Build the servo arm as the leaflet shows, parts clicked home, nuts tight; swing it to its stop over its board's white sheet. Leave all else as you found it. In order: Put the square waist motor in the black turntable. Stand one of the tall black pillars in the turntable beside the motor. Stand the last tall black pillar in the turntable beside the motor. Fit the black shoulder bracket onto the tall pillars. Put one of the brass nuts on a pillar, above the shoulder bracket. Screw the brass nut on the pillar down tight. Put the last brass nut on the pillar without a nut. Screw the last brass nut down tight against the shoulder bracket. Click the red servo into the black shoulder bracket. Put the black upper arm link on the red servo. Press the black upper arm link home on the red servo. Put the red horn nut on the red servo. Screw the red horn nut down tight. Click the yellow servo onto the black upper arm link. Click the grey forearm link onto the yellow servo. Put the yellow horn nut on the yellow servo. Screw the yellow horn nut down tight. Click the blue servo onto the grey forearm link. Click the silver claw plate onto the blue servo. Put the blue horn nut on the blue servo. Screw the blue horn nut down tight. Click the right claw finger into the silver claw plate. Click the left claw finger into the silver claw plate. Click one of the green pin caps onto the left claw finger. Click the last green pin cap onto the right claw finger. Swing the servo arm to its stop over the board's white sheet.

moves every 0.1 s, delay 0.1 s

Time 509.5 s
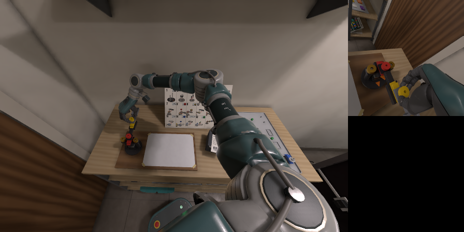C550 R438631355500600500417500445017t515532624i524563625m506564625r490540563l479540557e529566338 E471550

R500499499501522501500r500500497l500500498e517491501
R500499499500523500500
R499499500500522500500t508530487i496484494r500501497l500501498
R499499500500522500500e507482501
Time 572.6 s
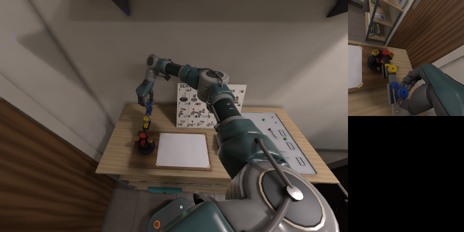C550 R461621374500600500427500431018t514528624i524561626m506561625r490543556l478542551e532567338 E471550

R501500498500539500500
R500500498500537500500
R500501498500535500500
R500501498501534500500e523489495
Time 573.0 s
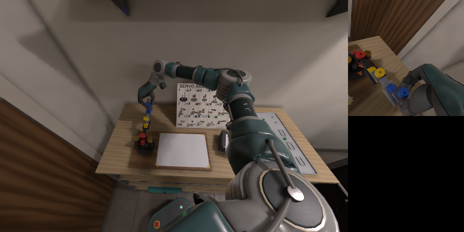C550 R461621374500600500402500481018t513529624i524561626m506562625r490543556l478542551e549565337 E471550

R500500498501532500500
R501500498500530500500
R501501498500530500500e508487499
R500501498501530500500
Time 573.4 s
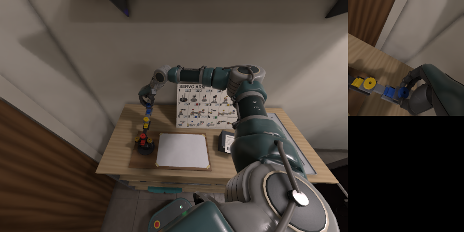C550 R461621374500600500406500534018t513529624i524562626m506562625r490543556l478542551e557558335 E471550

R501501498500530500500
R501501498500531499500
R500501498500533499500e489494503
R500501498501535499500
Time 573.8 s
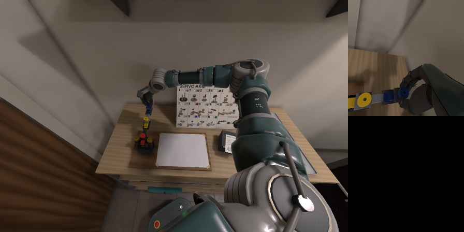C550 R461621374500600500432500573018t513529624i524562626m506562625r490543556l478542551e556555335 E471550

R500501498501538499500t505515496
R500501498500542499500
R500501498500545499500e467500506
R500501498500548499500
